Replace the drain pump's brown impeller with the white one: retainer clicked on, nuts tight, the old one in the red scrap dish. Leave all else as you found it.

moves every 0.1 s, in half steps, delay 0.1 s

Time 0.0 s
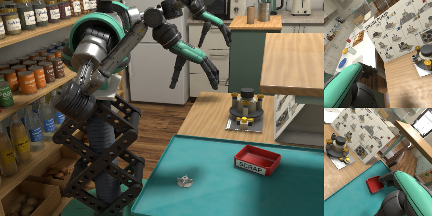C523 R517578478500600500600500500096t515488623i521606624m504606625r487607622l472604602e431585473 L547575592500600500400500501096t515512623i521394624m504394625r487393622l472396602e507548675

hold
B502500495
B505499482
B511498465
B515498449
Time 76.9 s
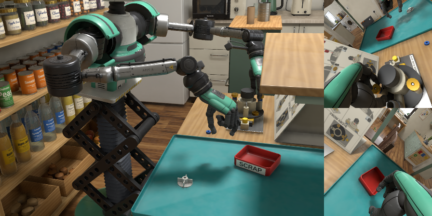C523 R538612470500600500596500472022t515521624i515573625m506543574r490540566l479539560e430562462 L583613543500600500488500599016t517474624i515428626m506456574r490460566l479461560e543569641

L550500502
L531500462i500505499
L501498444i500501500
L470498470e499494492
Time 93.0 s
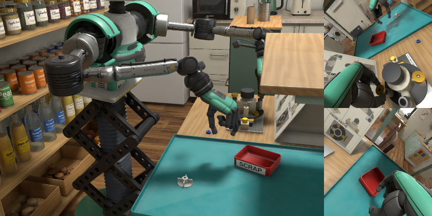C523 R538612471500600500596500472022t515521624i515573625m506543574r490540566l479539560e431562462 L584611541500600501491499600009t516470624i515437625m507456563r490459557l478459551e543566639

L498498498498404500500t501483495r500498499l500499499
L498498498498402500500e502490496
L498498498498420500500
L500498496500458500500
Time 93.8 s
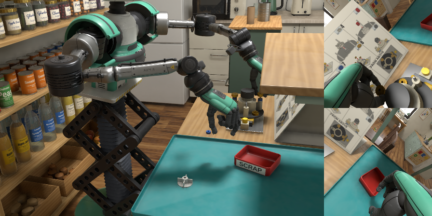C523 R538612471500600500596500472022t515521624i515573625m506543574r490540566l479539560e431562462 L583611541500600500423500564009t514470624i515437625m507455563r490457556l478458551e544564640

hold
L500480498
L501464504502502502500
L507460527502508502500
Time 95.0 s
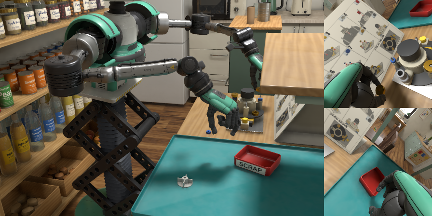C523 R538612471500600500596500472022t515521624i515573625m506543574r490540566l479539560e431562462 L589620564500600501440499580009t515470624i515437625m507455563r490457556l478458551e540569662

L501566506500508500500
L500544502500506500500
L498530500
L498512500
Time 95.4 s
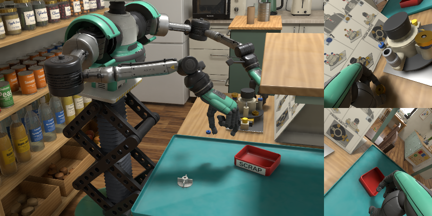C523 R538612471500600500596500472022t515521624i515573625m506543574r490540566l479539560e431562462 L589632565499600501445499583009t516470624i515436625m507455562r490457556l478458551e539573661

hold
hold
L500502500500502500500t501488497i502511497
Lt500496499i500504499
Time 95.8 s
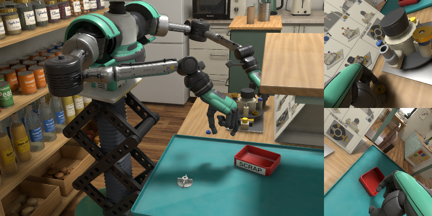C523 R538612471500600500596500472022t515521624i515573625m506543574r490540566l479539560e431562462 L589633565500600500445499584009t516470624i515436625m507455562r490457556l478458551e539573661

L500502500500502500500t500501500i500499500
Lt500501500i500499500
Lt500502500i500498500
L500500502500498500500t500503500i500498500
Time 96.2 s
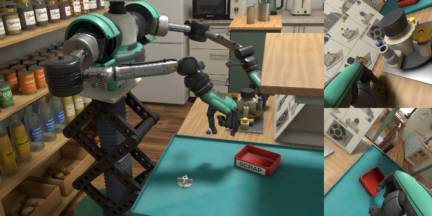C523 R538612471500600500596500472022t515521624i515573625m506543574r490540566l479539560e431562462 L589633565500600500446500584011t516471624i515434625m507455562r490457556l478458551e539574661

L500482502500490500500t500505500i500496500e502486502
L500462500500478500500t500505500i500496500e503476504
L498442498500470500500t500504500m500500502r500501501l500501501
L494440497500464500500t500502500m500501506r500501502l501503503
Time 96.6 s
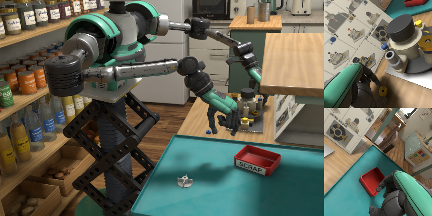C523 R538612471500600500596500472022t515521624i515573625m506543574r490540566l479539560e431562462 L589627565499600500435499576018t516476624i515430625m507455563r490457556l478458551e539570662

L495442495500462500500m500502507r500502506l500501504
L493452495500462500500m500501507r500501504l501502504
L493452493500462500500m500500506l501501505
L493450493500462500500r500500502
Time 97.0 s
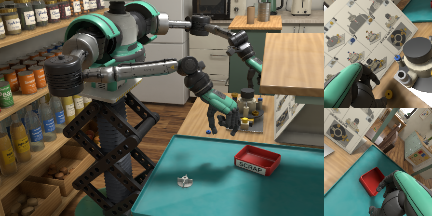C523 R538612471500600500596500472022t515521624i515573625m506543574r490540566l479539560e431562462 L587616564499600500417500556019t516477624i515430625m507457572r490459561l479461556e540567660

L489448493502462500500l500499503
L485450490502464500500r500500502l500500502
L479456487500464500500r500500502e508476469
L474466485500462500500r500500502e509478463
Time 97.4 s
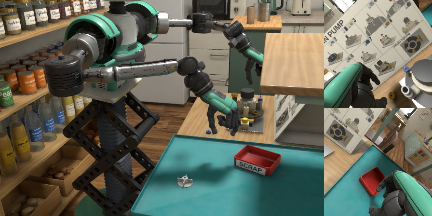C523 R538612471500600500596500472022t515521624i515573625m506543574r490540566l479539560e431562462 L585606563499600500405500532019t516477624i515430625m507457574r490459564l478461559e542563655

L470476482502462500500r500500502
L468486480502462500500
L467490476500462500500r500501501
L461494473500462500500
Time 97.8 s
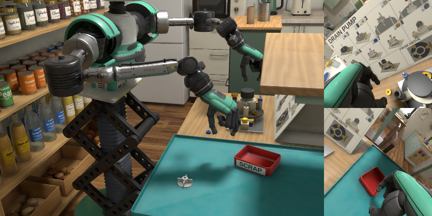C523 R538612471500600500596500472022t515521624i515573625m506543574r490540566l479539560e431562462 L578602559500600500400500504019t516477624i515430625m507457574r490459566l479461559e544561646

L455498472500464500500
L453500472502464500500e500494437
L455502472502462502500e498486439
L457500470500462502500e494478437
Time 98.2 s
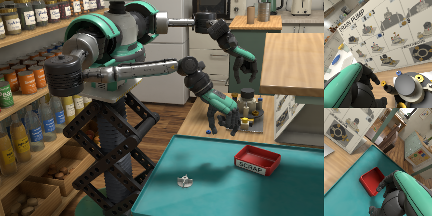C523 R538612471500600500596500472022t515521624i515573625m506543574r490540566l479539560e431562462 L569602553500600500403500478019t516477624i515430625m507457574r490460566l479461559e544560633

L463500475500462500500e491476442
L468504482500464500500e490476448
L475520487500464500500e490486452
L483534490500468500500e491494461
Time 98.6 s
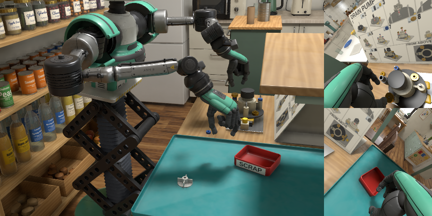C523 R538612471500600500596500472022t515521624i515573625m506543574r490540566l479539560e431562462 L562604549500600500412500452019t516477624i515430625m507457574r490460566l479461559e542555622

L491526493500480500500e493498475
hold
hold
hold
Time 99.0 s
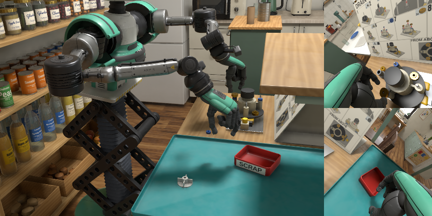C523 R538612470500600500596500472022t515521624i515573625m506543574r490540566l479539560e431562462 L561607548500600500417500445019t516477624i515430625m507457574r490460566l479461559e541555619

L503510527500500502500t500498500i500501500e507488525
L504520549500498502500t499497500e510474546
L506526549t500492499i501507499m500500499r500499498l500499499e507470537
L502524529t499500500i500499500m499500501r500499500l501500500e502476518
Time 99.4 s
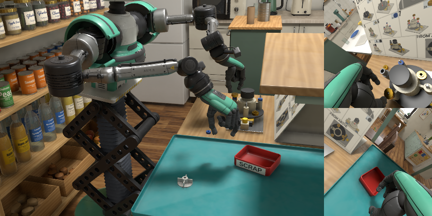C523 R538612471500600500596500472022t515521624i515573625m506543574r490540566l479539560e431562462 L562611555499600499417499444014t515474624i515432625m507457573r490460565l478461559e542551625

L500516512t500495499i500505499m499500500r500500499l501500500e500488504
L500506498t500503501i499499501m500500501r500500501l500500501e499494496
L503500476e494492471
L511500457r500500501e490494454
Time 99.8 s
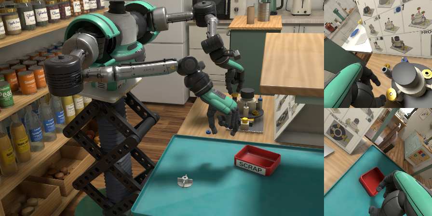C523 R538612471500600500596500472022t515521624i515573625m506543574r490540566l479539560e431562462 L562613555499600500417499444014t515474625i515432625m506457574r490459566l479461560e542549624

L526498455t500501500
L536498458t506500500
L506498454t511495500
L467500458t510489499
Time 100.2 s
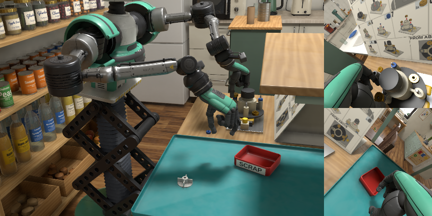C523 R538612470500600500596500472022t515521624i515573625m506543574r490540566l479539560e430562462 L565613546499600500417499444019t514478625i515432626m507457574r490460566l478461560e540550616

L455500492t503495499
L466500530t499499500
L468500544i501504499e511490538
L463500542
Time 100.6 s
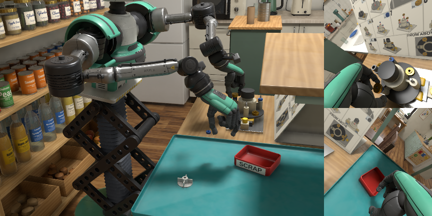C523 R539612470500600500596500472022t515521624i515573625m506543574r490540566l479539560e431562462 L558613548500600500417499444017t516474624i515427626m507457574r490460566l478461560e540549618

L499498542i500507498
L541498541i500503499
L547500508i500500501
L530500470i500499501
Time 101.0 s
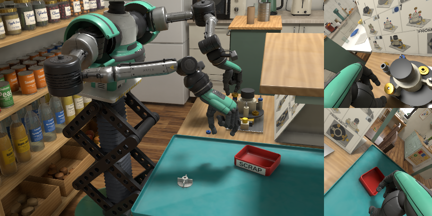C523 R538612471500600500596500472022t515521624i515573625m506543574r490540566l479539560e430562462 L562613554499600499417499444015t515474624i515432625m507457574r490460566l478461560e542549624

L528500455
L534498456500500498500
L504498454t511495500e485500456
L465500459t510490499e485498458
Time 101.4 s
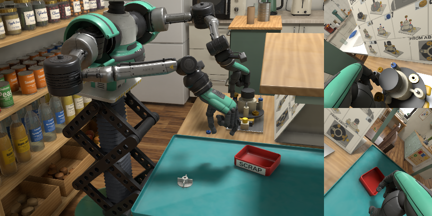C523 R538612470500600500596500472022t515521624i515573625m506543574r490540566l479539560e430562462 L565613545499600500417499444018t514478625i515432626m507457574r490460566l478461560e539550615

L455500492t503496500e497496494
L468500530t499499500e510498530
L470500545t498501500e513494540
L463500542i499505499
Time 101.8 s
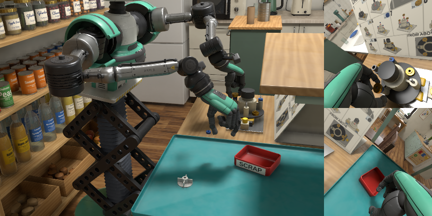C523 R539612470500600500596500472022t515521624i515573625m506543574r490540566l479539560e431562462 L558613548500600500417500444017t516474624i515427626m507457574r490460566l478461560e540549618

L497498542i499507499
L539498539i500503499
L547500508i501500500
L530500471i500499500
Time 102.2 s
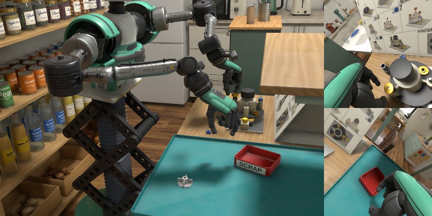C523 R538612471500600500596500472022t515521624i515573625m506543574r490540566l479539560e430562462 L562613554500600500417500444015t515475624i515433625m507457574r490460566l478461560e542549624

L528498455
L532498456
L504500454t510494500
L465502459t508490499e485498460
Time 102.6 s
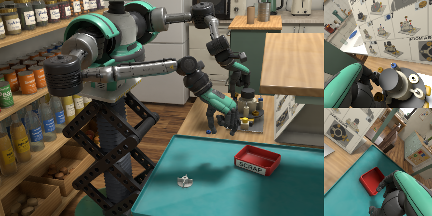C523 R538612470500600500596500472022t515521624i515573625m506543574r490540566l479539560e430562462 L565613545499600500417499444018t514477624i515432625m507457574r490460566l478461560e539550615

L454500494t502496500
L466498530t499499500
L468500544t498501500
L457500539i500506499
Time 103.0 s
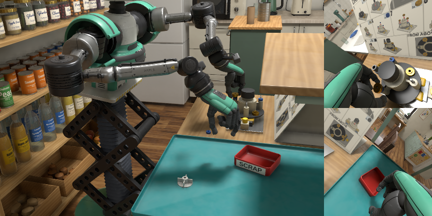C523 R539612470500600500596500472022t515521624i515573625m506543574r490540566l479539560e431562462 L558613548500600500417500444017t516474624i515427626m507457574r490460566l478461560e540549618

L467498522i500508499
Li500503500
Li500499500
hold
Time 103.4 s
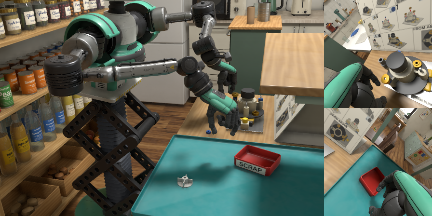C523 R538612470500600500596500472022t515521624i515573625m506543574r490540566l479539560e431562462 L554613551500600500417500444015t515475624i515433625m507457574r490460566l478461560e541549620

L505500505
L531500522
L556500533500502500500
L551500508
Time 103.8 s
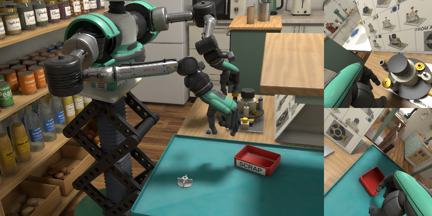C523 R538612470500600500596500472022t515521624i515573625m506543574r490540566l479539560e431562462 L560613554500600500417500444015t515475624i515432625m507457574r490460566l478461560e542549624

L530500471e493498473
L528500453e489500458
L532498454t506500501e489504460
L502498452t511495501e487504460
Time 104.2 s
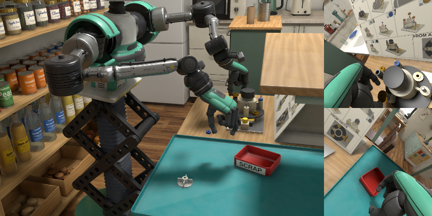C523 R538612471500600500596500472022t515521624i515573625m506543574r490540566l479539560e431562462 L566613548499600500416499445022t507482624i515432625m507457574r490460566l478461560e540549618

L463500457t512491500e485500458
L455502492t505496499
L468498530t500499500
L466498546t498501500i500505500
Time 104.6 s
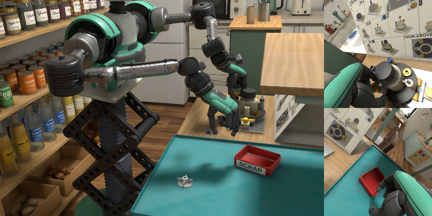C523 R539613470500600500596500472022t515521624i515573625m506543574r490540566l479539560e431562462 L561613546500600500417500445017t517474624i516426626m507457574r490460566l478461560e540549616

L460500543t498501500i499508499
L497498542i500510499
L541498539i500503499
L547500508i500499500
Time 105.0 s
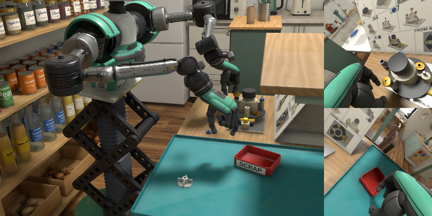C523 R538612470500600500596500472022t515521624i515573625m506543574r490540566l479539560e431562462 L560613554500600500417500445014t515475624i515434625m507457574r490460566l478461560e542549624

L530500471
L528500455
L532498458e489500460
L502498456t507495500e487500460
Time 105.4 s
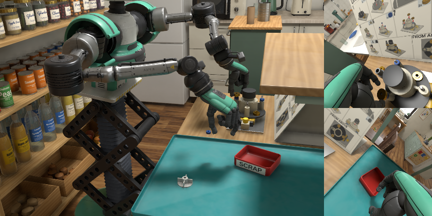C523 R538612471500600500596500472022t515521624i515573625m506543574r490540566l479539560e431562462 L566613548499600500417499445021t511481625i515432625m507457574r490460566l478461560e540550618

L463500459t506492500e487500462
L453500492t502497500
L468498530t499500500
L468498546i500505499
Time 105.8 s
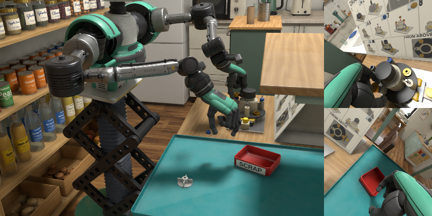C523 R539613470500600500596500472022t515521624i515573625m506543574r490540566l479539560e431562462 L561613546500600500417500445018t516474624i516426626m507457574r490460566l478461560e540549616

L460500545i499508499
L495498544i500510499
L541498539i500504500
L548500506i500499500e501494508
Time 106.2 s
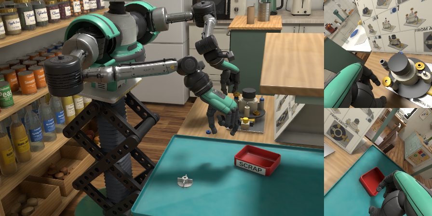C523 R538612471500600500596500472022t515521624i515573625m506543574r490540566l479539560e431562462 L560612554500600500417500445014t515475624i515434625m507457574r490460566l478461560e542549624

L532502472
L528498455
L532498458
L502498456t508495500
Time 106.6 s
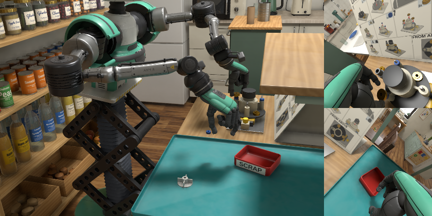C523 R538612471500600500596500472022t515521624i515573625m506543574r490540566l479539560e431562462 L566613548499600500417499445022t511481625i515432625m507457574r490460566l478461560e540549618

L463500461t507492499
L452500494t502497500
L466500530t499500500
L468500546i500505499e511488538
